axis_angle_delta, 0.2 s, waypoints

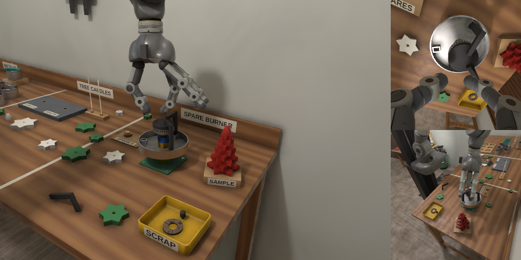R 555 -100 978, -10 -15 -98, 47 -88 9, 24, tips 0 -25 176, 30 124 157, 0 23 178, -30 124 157. Camera 64 -576 1239, 74 52 -43, 59 -80 5

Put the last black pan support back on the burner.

position: -3.7 0.1 0.0; rotation: 0.31 -0.49 0.81 12.3; thumb: 0.0 0.0 0.0; index: 0.0 0.0 0.1; middle: 0.0 0.1 0.0; ring: 0.0 0.0 0.0
